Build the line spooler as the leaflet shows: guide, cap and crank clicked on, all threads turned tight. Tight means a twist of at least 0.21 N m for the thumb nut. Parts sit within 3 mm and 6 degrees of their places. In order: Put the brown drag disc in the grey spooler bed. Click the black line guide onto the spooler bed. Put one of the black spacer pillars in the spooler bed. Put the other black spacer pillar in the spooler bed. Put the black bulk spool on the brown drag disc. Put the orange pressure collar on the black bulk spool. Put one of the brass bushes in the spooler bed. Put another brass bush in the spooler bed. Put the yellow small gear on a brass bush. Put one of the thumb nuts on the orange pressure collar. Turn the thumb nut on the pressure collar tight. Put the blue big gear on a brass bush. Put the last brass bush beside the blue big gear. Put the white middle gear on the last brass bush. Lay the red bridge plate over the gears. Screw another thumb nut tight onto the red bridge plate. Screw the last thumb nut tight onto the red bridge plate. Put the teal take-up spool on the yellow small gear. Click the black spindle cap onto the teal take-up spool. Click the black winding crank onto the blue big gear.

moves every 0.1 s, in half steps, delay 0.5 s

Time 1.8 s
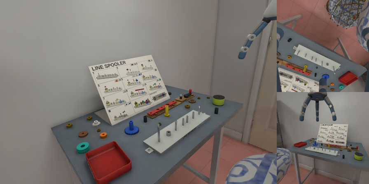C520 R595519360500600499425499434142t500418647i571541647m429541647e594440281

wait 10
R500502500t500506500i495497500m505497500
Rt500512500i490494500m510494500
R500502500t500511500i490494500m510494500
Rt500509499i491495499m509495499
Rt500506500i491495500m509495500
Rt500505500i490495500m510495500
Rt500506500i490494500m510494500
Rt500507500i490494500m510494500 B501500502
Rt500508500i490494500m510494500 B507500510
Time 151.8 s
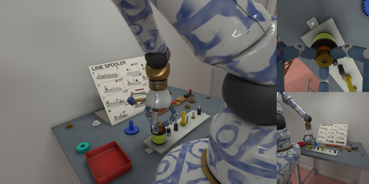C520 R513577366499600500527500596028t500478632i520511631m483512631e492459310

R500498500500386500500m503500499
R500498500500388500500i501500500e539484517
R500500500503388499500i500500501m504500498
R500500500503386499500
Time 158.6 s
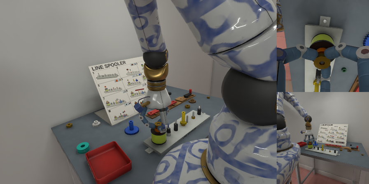C520 R512578366500600500471500596020t500482631i515503631m486515631e499454314

R502484501t500498499i501502499m497500500
R500474500t500495500i504506499m494500499e506494478
R496466502t500496501i505507500m494499500
R487468511501498498500i503507501m496497501
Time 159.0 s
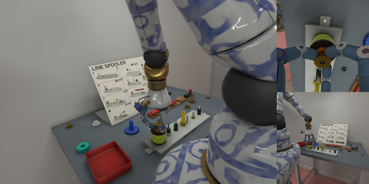C520 R512577366500600500471500596022t500481632i517503632m486516632e499453314

R472480525500494500500
R461494536500486500500t500502501i499503501m499498501
R457504540500476500500t500504499i496499499m502497498
R454508541500468500500t500502500i499500501m501498500
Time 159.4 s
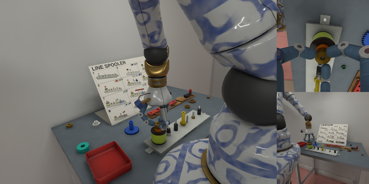C520 R513574367500600500472500596028t500478631i520505631m483516632e501452312

R454510541500464500500t500501499i498499499m502498499
R455512539502464501500t500503499i496497498m505497498e477522528
R458516538502464501500t500499500i499499500m501500500
R458518538502464501500t500499501i501500501m499501501
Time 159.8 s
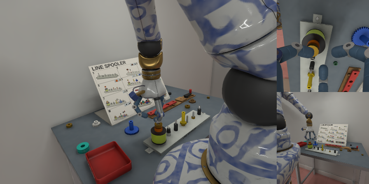C520 R507570371500600500467500594034t500475632i522512632m478513633e499453310

R458518538501466503500
R462520534501466503500i501501501
R471522527502464501500
R478522519500470500500
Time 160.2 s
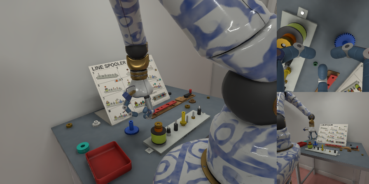C520 R498572380501600500445501583028t500478632i519511631m481511632e494458317

R487520511500482500500
R494516506
R499508502
hold
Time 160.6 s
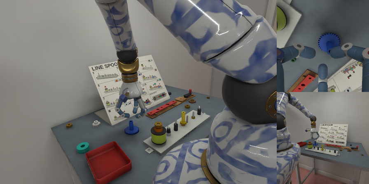C520 R489576388500600500425500567029t500477632i520511632m480511632e490463324

hold
hold
R499516502501494503500
R501534503501488503500t500501500i499499500m501499500e492516518
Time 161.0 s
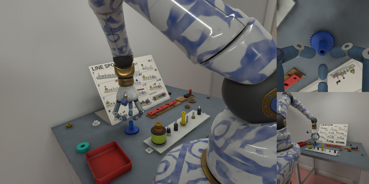C520 R486581391501600500416501555030t500477632i520511633m480512632e488466328

R502538504500488500500t500502499i497498499m503498499
R499532502500492500500t500501500i499499500m501499500
R500518500t500502499i498499499m502499499
R500508500t500500501i500501501m500500501
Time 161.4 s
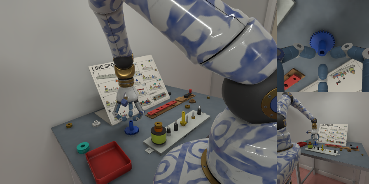C520 R486581390501600500416501555030t500477632i520511633m480512632e488466328

hold
hold
R500500500t500502500i498498500m502499500
Rt500502499i497498498m503499498
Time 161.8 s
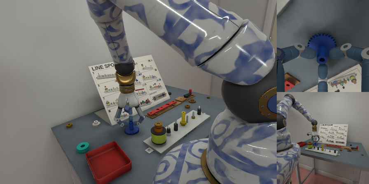C520 R486588391500600500412500548026t500479632i518510632m482510632e486469332

Rt500505497i493496496m507496496
Rt500504500i496498500m504498500
R500500500i497498501
R500500500500498500500t500498501i500500502m498501502
Rt500501499i497498498m503498498
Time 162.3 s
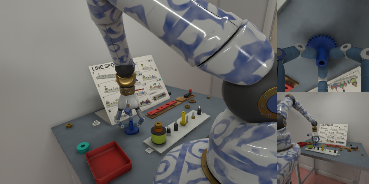C520 R486589391500600500412500548024t500480633i517510633m482510633e486470332

Rt500505496i493496494m508495494
hold
Rt500506497i493496496m507496496
hold
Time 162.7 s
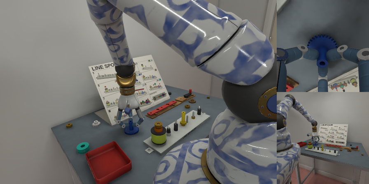C520 R486589391500600500412500548016t500483632i513508632m486508632e486470332

Rm507496496
Ri493496495
Rt500506497i492496495m508495495
R500496500
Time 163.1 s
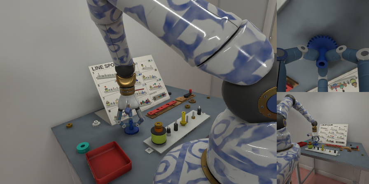C520 R486589391500600500412500547013t500484631i512507630m488507631e486470332

R503478499i492495495
R504454500
R515428502500496500500t500507496i491495494m509495494
R528412504500492500500m509494494e537454471
R552418509500490500500i490494493m510494493
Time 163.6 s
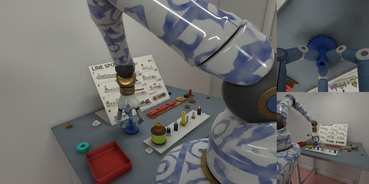C520 R486589391500600500412500547013t500484631i512507631m488507631e486470332

R575436513500488500500
R596462517498488499500
R603484517499488497500t500508495
R607496519499488497500
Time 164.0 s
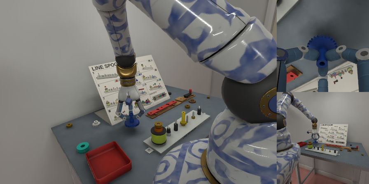C520 R488578391499600500411499546012t500484631i512507631m488507631e490464329

R608500520501488498500e535492536
R608500520501488498500e532496537
R607500519501488498500
R605500518501488498500
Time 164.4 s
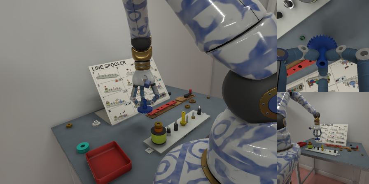C520 R504567394498600500408499538012t500484631i512506631m489507631e501455328

R607502519499490497500
R603508517499490497500
R594516516500488500500e532514548
R569526512500490500500i489495493m509493493
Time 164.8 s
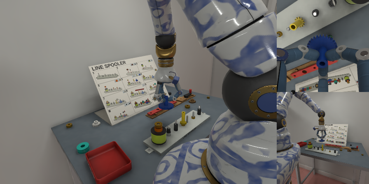C520 R527566398499600500404499529012t500484631i512506631m489507631e509453335

R542530507501492498500
R517520503
R504506500
hold
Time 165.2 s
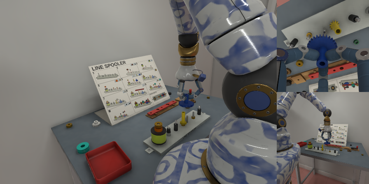C520 R549568401499600500402499521012t500485631i512506631m489507631e518453345

R500500500
R500502500
R497504501500504500500
R497508501500506500500
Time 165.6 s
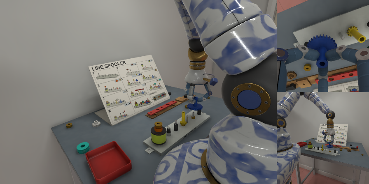C520 R556573403499600500401499517012t500484631i512507631m488507631e522456352

R496510502499506502500
R497510501499508502500
R497510501500508500500
R497510501500508500500
R499510502
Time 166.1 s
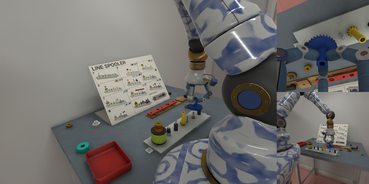C520 R556573403499600500402499518012t500484631i512507631m488507631e522456353

R499512502
R500512500
R500510500
R500510500
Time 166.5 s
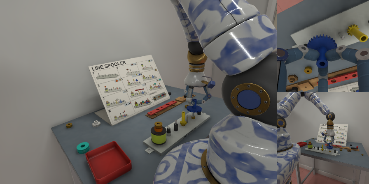C520 R556575403499600500403499523012t500484631i512507631m488507631e521458354

R500512500500502500500
R500512500
R500510500
R500510500
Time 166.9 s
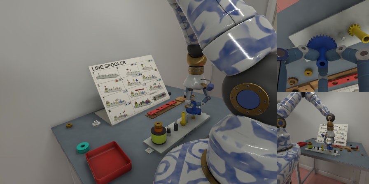C520 R555578403499600499403499525012t500484631i512507631m488507631e521459356

R500512500
R500512500
R500510500
R500508500
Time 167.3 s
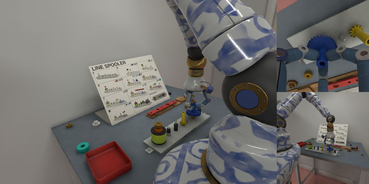C520 R555580403499600499403499526012t500484631i512507631m488507631e521460358

R500506500
R500504500
hold
hold
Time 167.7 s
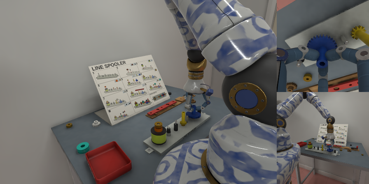C520 R555583403499600499403499526012t500484631i512507631m488507631e521461359

R500498500t500505497i492497496m506495496
Rt500501499i498499499m502499499
R500498500t500499500i501500500m499500500
R500498500t500498500i501500500m499501500
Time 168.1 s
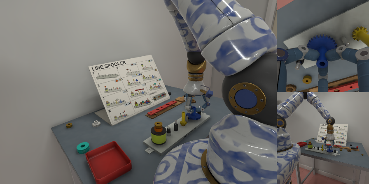C520 R555584403499600499403499526012t500485631i512507631m488507631e521462360

R500496500t500498500i502501500m499501500
R500492500t500498499i502501499m498501499
R500476500t500495500i506504500m494503500
R502456501e496480475
